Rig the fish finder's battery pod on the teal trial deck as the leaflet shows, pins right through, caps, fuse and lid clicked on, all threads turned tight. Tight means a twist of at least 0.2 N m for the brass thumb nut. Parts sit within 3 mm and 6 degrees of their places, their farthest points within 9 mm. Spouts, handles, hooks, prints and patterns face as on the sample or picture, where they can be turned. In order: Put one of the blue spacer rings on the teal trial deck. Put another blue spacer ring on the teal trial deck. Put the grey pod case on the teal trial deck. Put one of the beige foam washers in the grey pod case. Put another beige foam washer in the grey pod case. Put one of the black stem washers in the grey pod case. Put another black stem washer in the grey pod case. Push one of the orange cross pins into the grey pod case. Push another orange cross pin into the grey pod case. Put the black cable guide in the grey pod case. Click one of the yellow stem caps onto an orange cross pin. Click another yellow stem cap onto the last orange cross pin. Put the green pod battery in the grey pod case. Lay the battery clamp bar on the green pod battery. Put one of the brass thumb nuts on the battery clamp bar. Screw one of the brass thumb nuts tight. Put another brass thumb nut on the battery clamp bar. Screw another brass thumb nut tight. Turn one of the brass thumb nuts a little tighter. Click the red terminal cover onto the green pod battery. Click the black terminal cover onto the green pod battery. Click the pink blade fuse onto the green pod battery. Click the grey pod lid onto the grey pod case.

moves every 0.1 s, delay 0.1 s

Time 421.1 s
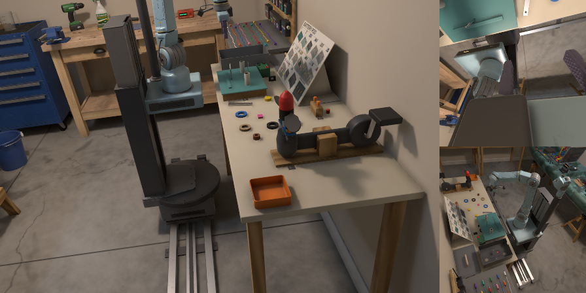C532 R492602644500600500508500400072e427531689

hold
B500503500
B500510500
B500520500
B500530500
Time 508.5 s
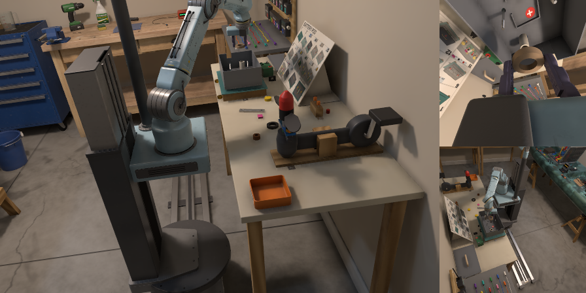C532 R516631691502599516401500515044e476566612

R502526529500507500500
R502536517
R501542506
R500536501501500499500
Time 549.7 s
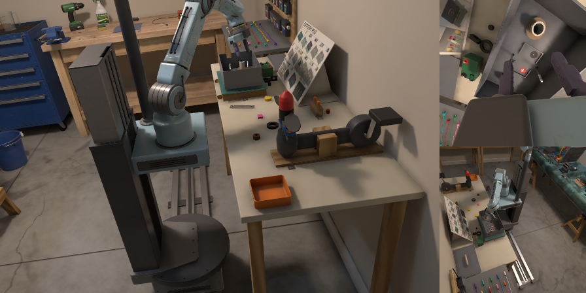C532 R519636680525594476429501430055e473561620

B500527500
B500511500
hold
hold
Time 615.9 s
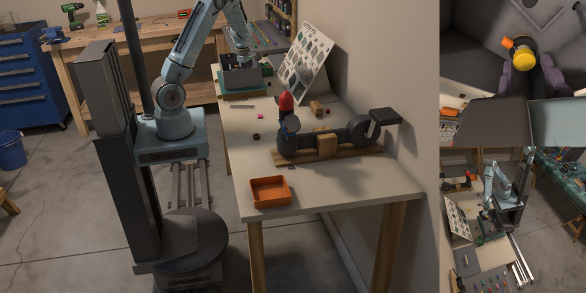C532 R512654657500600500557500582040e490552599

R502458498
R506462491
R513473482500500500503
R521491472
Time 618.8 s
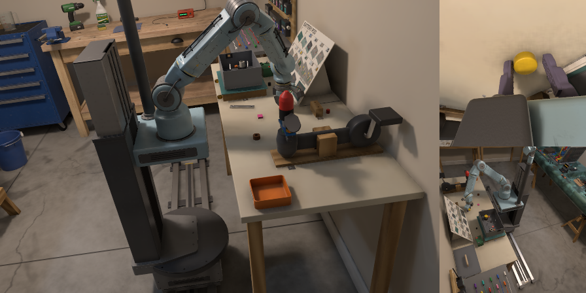C532 R550681605500600500557500582043e511565572

R500500500500500500460
R500500500500500500460
R500500500500500500467
hold
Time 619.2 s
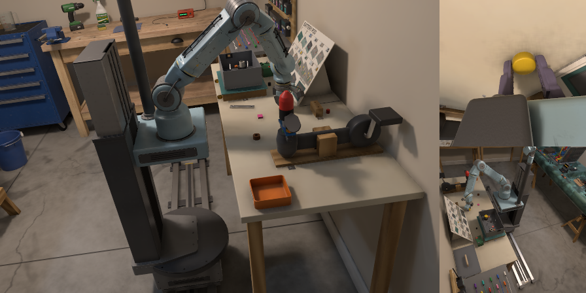C532 R550681605500600500557500582032e511565572

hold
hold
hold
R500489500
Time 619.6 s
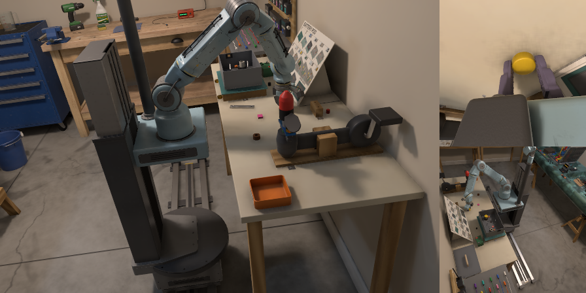C532 R550681605500600500557500582032e511565572

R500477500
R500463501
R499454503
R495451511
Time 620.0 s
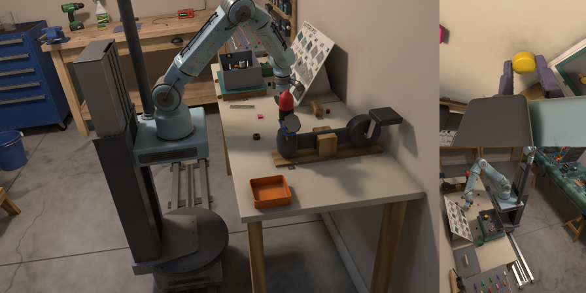C532 R550671605500600500557500582033e507560570

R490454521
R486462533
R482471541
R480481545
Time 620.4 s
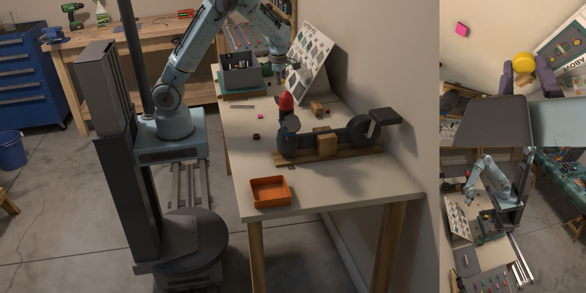C532 R546651614500600500557500582032e496551572

R479485547
R479486549
R479487548
R478487549
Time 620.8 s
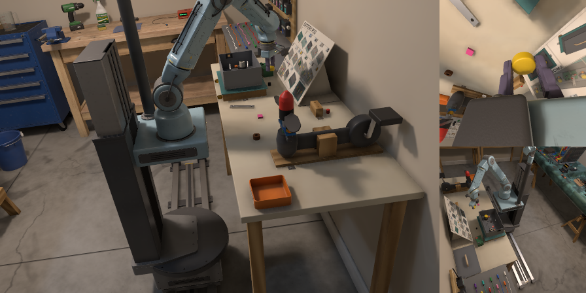C532 R536643637500600500557500582032e492549585

R478486549
R479486548
R479487548
R479487549
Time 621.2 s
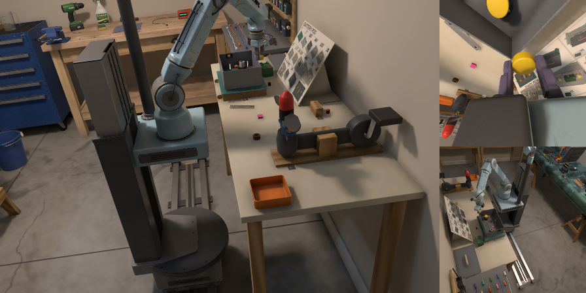C532 R528638656500600500558500582032e490550594

R479487548
R478487548
R478488549
R479492548
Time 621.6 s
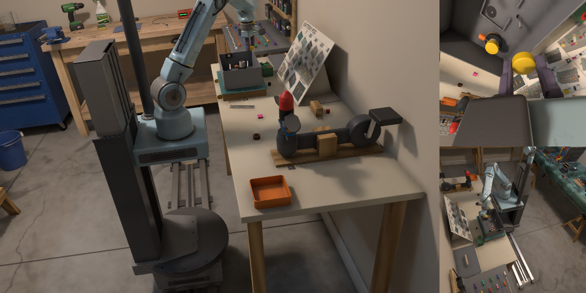C532 R519632678500600499558500582032e489554608

R480500547
R484516538
R488530527
R494541513
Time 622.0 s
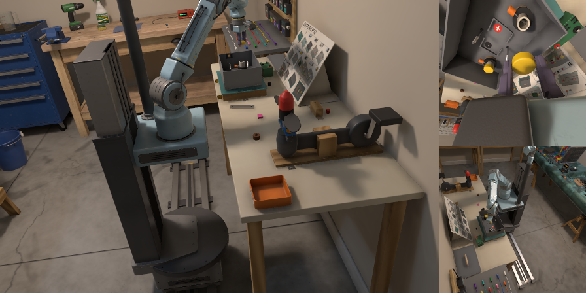C532 R511633698500600499557501582032e487562623

R498546504
R500537500
R500525499
R500512499
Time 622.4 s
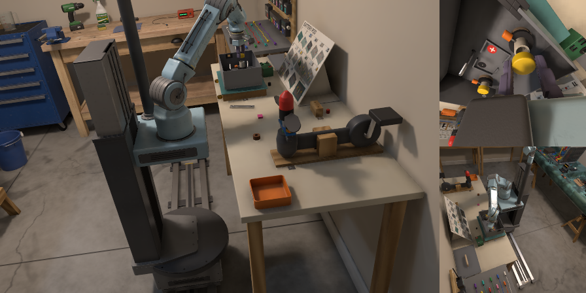C532 R509651702500600499557501582032e490569628

hold
hold
hold
R500503500
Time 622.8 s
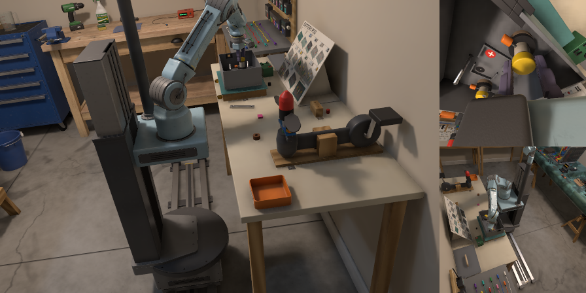C532 R509654702500600500557500582032e491570629

R500506501
R500508501
R500507500e504505501
Re503503500
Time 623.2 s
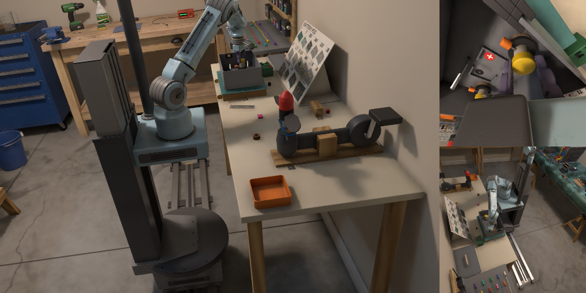C532 R509656702500600500557500582032e491571629

hold
hold
hold
R500504500
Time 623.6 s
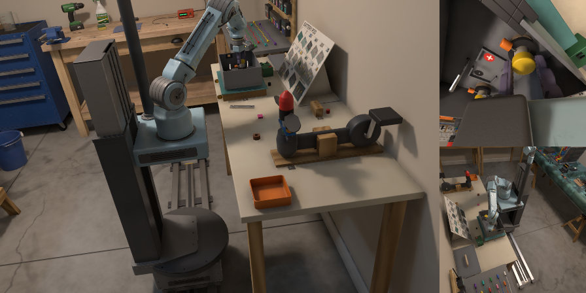C532 R509657702500600500557500582032e492572629

R500507500
R500508500
R500511500499499500500
R500514500
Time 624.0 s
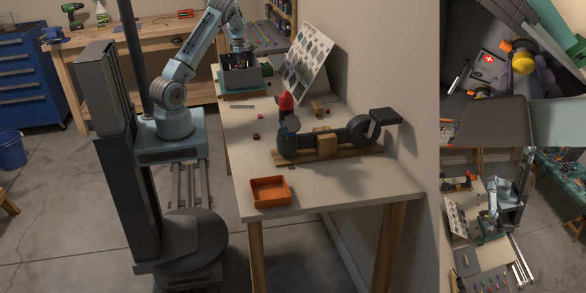C532 R509658702501600501557499582032e492572629

R500516500
R500517500
hold
R500517500498500501500
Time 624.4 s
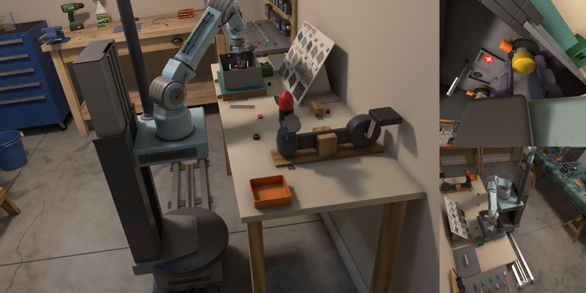C532 R509658702501600501557498582032e492572630

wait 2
R500512500
R500507500
R500502500
R500499500
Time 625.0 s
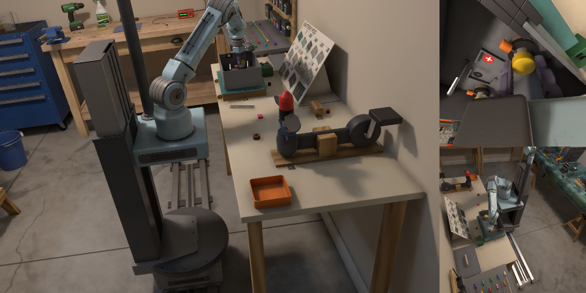C532 R509658702501600500557499582032e492572629

R500498500
hold
hold
R500498500499500501510
R500498500499500501508
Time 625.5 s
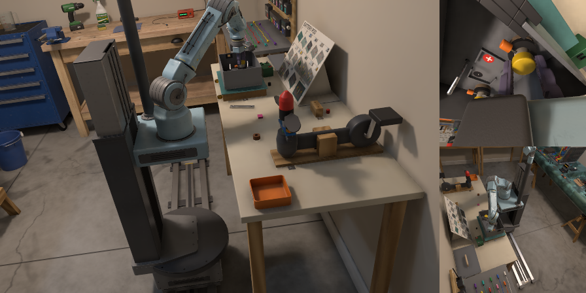C532 R509658702501600500557500582032e492572629

hold
hold
R500500501
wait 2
R500500500
R499498499
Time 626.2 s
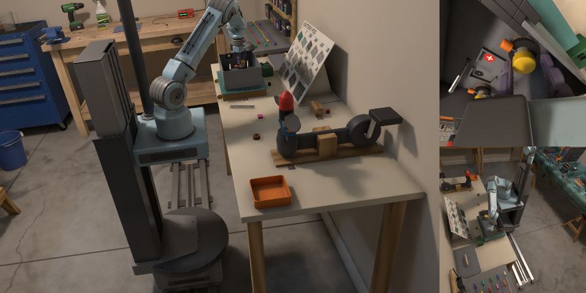C532 R509657701500600499557501582040e492572630

R499490499
R500479500500501500500
R504467501500505500500
R509461504500511500520
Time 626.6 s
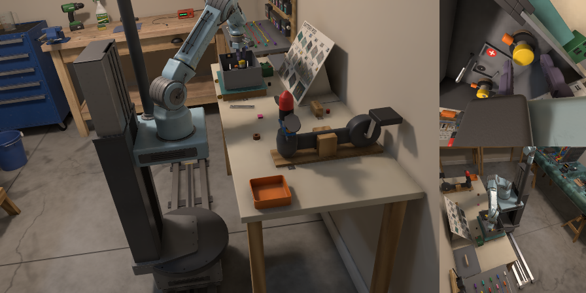C532 R509651701500600499558501581040e491570628

R521466509500518500500
R533478514500523500500
R539493516500524500500
R540503516500524500500
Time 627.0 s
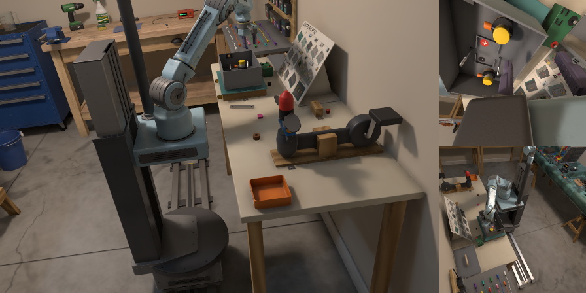C532 R520638706500600500579500561060e489571630

R538517515499525500500
R534531514499527500500
R524541511500522499500
R513546505500514499500
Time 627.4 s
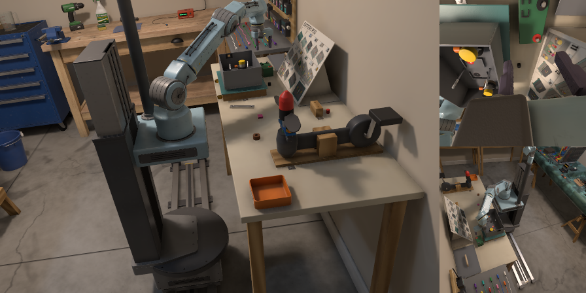C532 R536647712500600499596501526060e494589641

R504539501500507500500
R501529500
R500517500
hold
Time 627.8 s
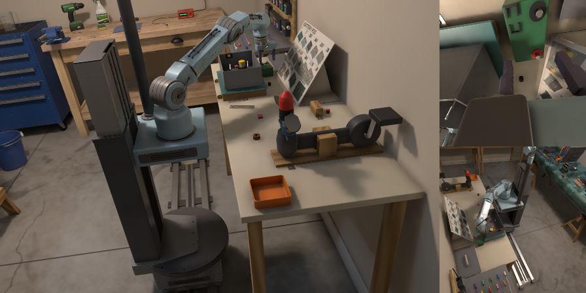C532 R538663713500600498599500517060e497598644

hold
R500501500
R500507500501500500500
R499513500
R499519500
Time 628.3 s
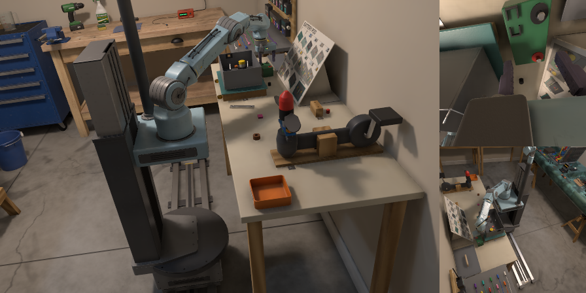C532 R538664713500600499599500517060e497598644

R500521500500500499500
R500518500
R500512500
R500506500
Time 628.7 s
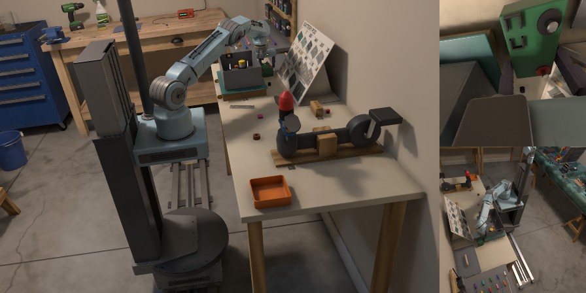C532 R537673713501600499598499517060e498601644

hold
hold
R500500500500500500460
R500500500500500500460
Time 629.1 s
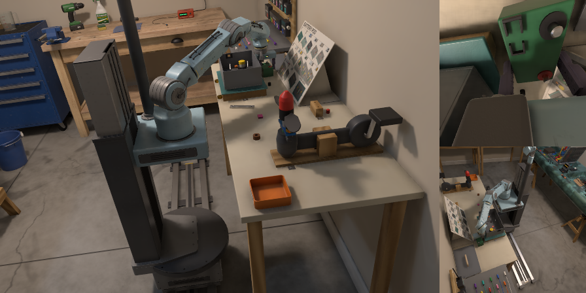C532 R537674713501600499599499517060e499601644

R500500500500500500460
R500500500500500500490
R500500500500500500490
R500500500500500500490
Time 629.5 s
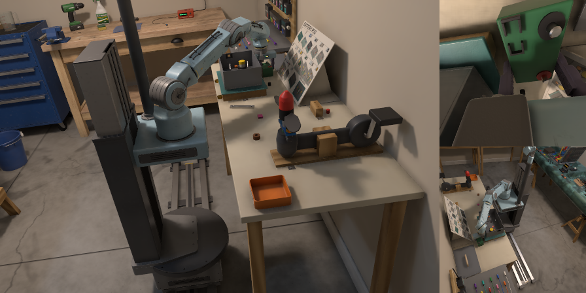C532 R537674713501600499599499517054e499601644

hold
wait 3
R500490500
R500478500
R500462501
